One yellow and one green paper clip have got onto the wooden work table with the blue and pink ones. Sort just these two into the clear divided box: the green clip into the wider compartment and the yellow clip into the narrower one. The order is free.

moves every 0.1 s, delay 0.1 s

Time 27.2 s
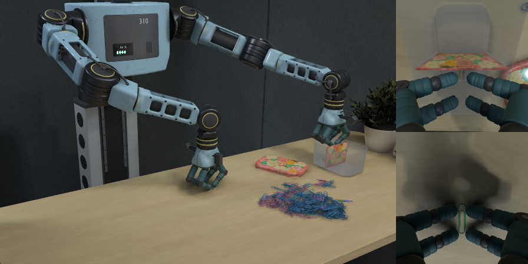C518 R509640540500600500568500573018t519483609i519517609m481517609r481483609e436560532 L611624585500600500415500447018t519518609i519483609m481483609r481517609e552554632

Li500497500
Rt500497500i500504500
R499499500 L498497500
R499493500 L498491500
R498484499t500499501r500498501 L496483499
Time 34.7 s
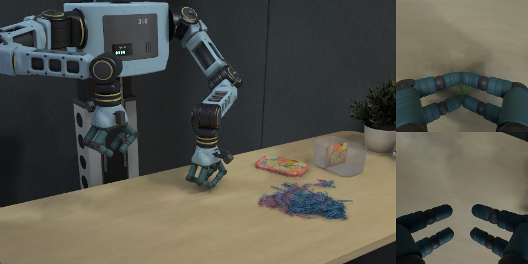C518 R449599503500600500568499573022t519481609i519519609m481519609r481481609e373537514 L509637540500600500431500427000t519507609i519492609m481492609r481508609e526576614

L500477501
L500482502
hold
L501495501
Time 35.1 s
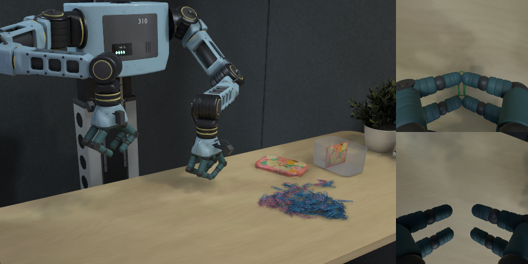C518 R449599503500600500568499573022t519481609i519519609m481519609r481481609e373537514 L509632540500600500431500427000t519507609i519492609m481492609r481508609e528575614

hold
hold
hold
L504491503499501499500
L511482505498501498500
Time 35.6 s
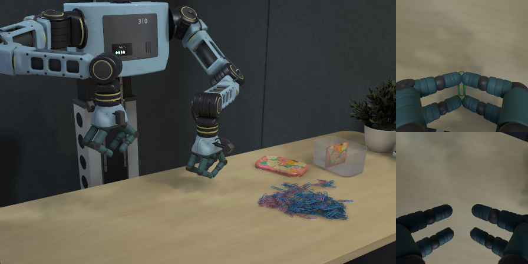C518 R449599503500600500568499573022t519481609i519519609m481519609r481481609e373537514 L509631540500600500431500428000t519507609i519492609m481492609r481508609e528574614

L524474509497502497500
L538471512496503496500e522492519
L550472515495504495500
L558475518494504494500
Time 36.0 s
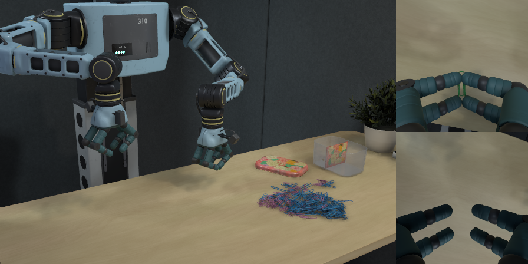C518 R449599503500600500568499573022t519481609i519519609m481519609r481481609e373537514 L519622542504600496429500430000t519507609i519492609m481492609r481508609e535572619

L562478519494504494500
L564481520494504494500
L565484519494504494500
L565486520494504493500
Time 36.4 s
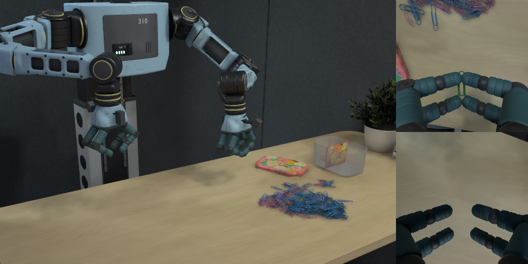C518 R449599503500600500568499573022t519481609i519519609m481519609r481481609e373537514 L540616547510599488426500433000t519507609i519492609m481492609r481508609e544568630

L565488520494504494500
L566489520494504494500
L566490520493504494500
L566491520493504494500e509490527
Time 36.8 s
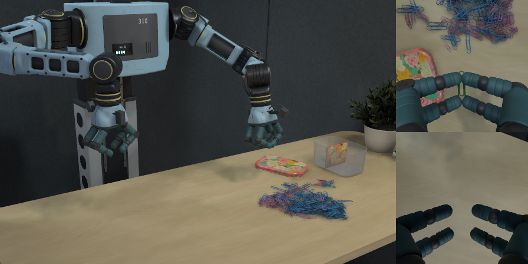C518 R449599503500600500568499573022t519481609i519519609m481519609r481481609e373537514 L558613552515597482423500436000t519507609i519492609m481492609r481508609e550563640

L566492520493504493500
L566493520493504494500
L566494520493504494500
L567495520493504494500
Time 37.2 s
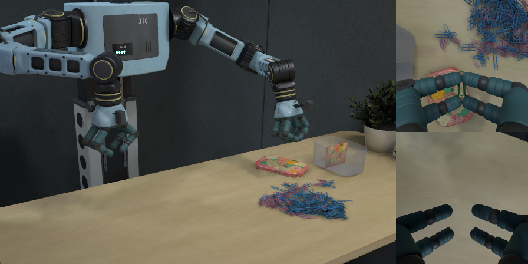C518 R449599503500600500568499573022t519481609i519519609m481519609r481481609e373537514 L583610558520594473420500440000t519507609i519492609m481492609r481508609e552560647

L566497520493504494500
L567498521493504494500
L565500520492504494500
L562502519493504494500
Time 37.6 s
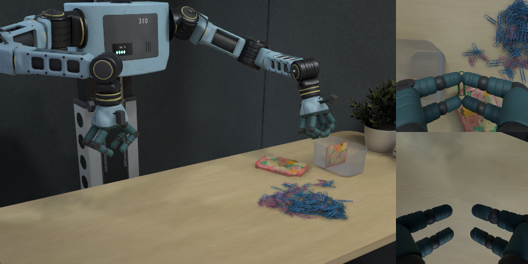C518 R449599503500600500568500573022t519481609i519519609m481519609r481481609e373537514 L602610563523591466417500444000t519507609i519492609m481492609r481508609e553557650

L554504517494503495500
L543506514495502495500
L527504509
L513503505
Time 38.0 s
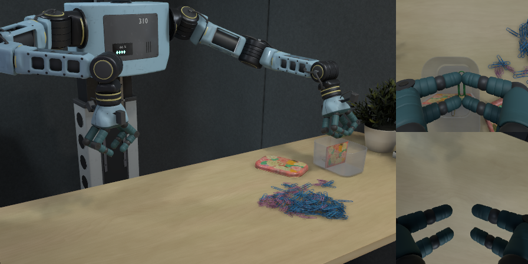C518 R449599503500600500568500573022t519481609i519519609m481519609r481481609e373537514 L620611568526587458415500447000t519507609i519492609m481492609r481508609e553556647

L504501502499500499500
hold
hold
hold
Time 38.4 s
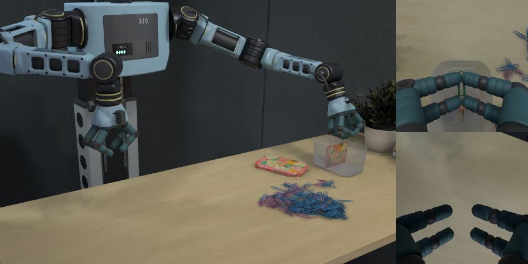C518 R449599503500600500568500573022t519481609i519519609m481519609r481481609e373537514 L621612568527587458415500447000t519507609i519492609m481492609r481508609e553557646

hold
hold
L498499500
L497498499
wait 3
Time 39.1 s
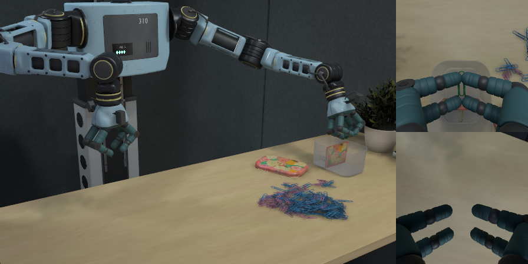C518 R449599503500600500568500573022t519481609i519519609m481519609r481481609e373537514 L621612568527587458415500447000t519507609i519492609m481492609r481508609e553557646

hold
L500505501
L500510501
L500516501
L500519501
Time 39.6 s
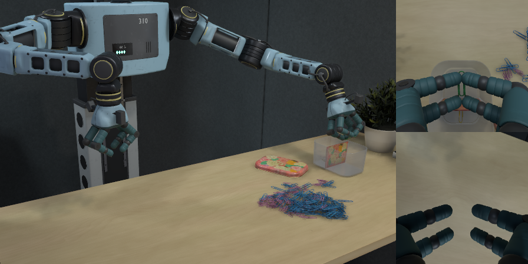C518 R449599503500600500568500573022t519481609i519519609m481519609r481481609e373537514 L621613568526587458415500447000t519507609i519492609m481492609r481508609e553557645

L500518501
L499516501
hold
L499505501
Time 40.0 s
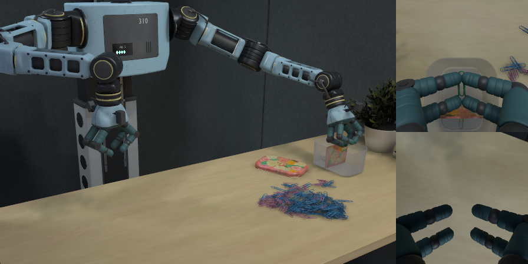C518 R449599503500600500568500573022t519481609i519519609m481519609r481481609e373537514 L621619568526587458415500447000t519507609i519492609m481492609r481508609e552559644

L499501501
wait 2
Lt500497498r500496497
Lt500500499i500501498m500501498r500499498
Lt500507499i500494499m500494499r500506499
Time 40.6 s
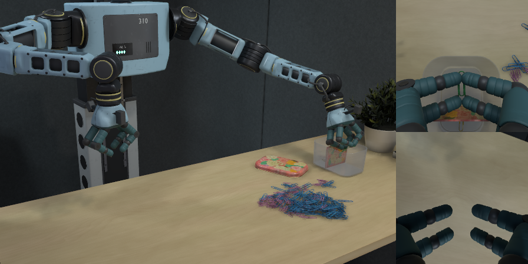C518 R449599503500600500568500573022t519481609i519519609m481519609r481481609e373537514 L621620568527587458415500447000t519507609i519492609m481492609r481508609e552559644

Lt500512500i500489500m500489500r500510500
Lt500511500r500510500
hold
Li500497500m500497500r500503500
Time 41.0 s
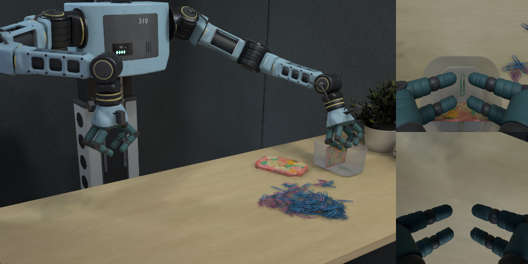C518 R449599503500600500568500573022t519481609i519519609m481519609r481481609e373537514 L621620568527587458415500447020t519518609i519482609m481482609r481518609e552559644

hold
L499498501
L499493501
L499487501
L499477501
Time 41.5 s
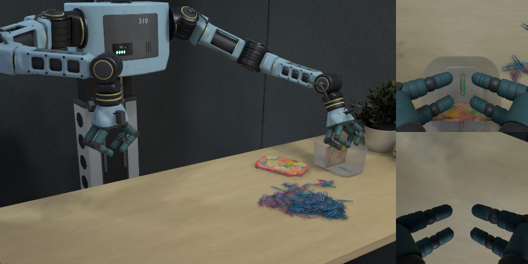C518 R449599503500600500568500573022t519481609i519519609m481519609r481481609e373537514 L621619568527587458415500447021t519519609i519481609m481481609r481518609e552559644

L498469502
L496460504
L494454507
L492452510
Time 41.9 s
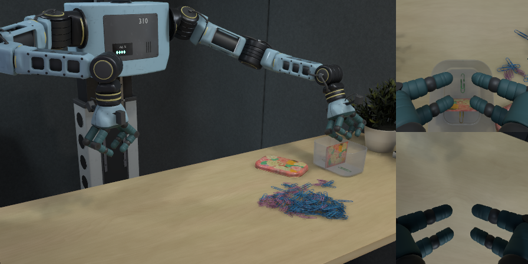C518 R449599503500600500568500573022t519481609i519519609m481519609r481481609e373537514 L621610568527587458415500447021t519519609i519481609m481481609r481519609e554555649

L491454513
L490462514
L490471514
L493482510
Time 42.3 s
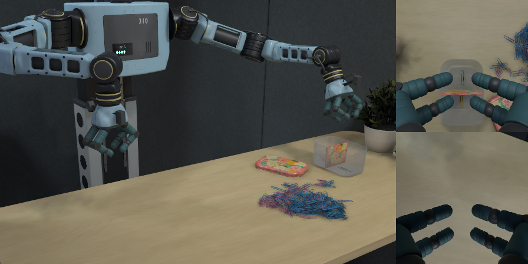C518 R449599503500600500568500573022t519481609i519519609m481519609r481481609e373537514 L618595573527586458416500446021t519519609i519481609m481481609r481519609e555551656

L495490506
hold
hold
hold
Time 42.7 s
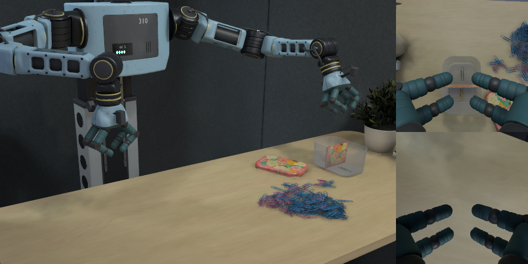C518 R449599503500600500568500573022t519481609i519519609m481519609r481481609e373537514 L617593574527587458415500447021t519519609i519481609m481481609r481519609e555550658

hold
hold
hold
hold
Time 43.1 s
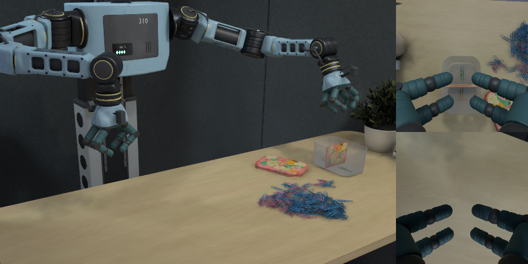C518 R449599503500600500568500573022t519481609i519519609m481519609r481481609e373537514 L617593574527587458415500447021t519519609i519481609m481481609r481519609e555550658

hold
hold
hold
hold
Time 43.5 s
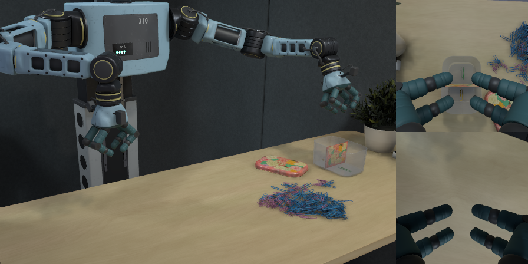C518 R449599503500600500568500573022t519481609i519519609m481519609r481481609e373537514 L617593574527587458415500447021t519519609i519481609m481481609r481519609e555550658

done
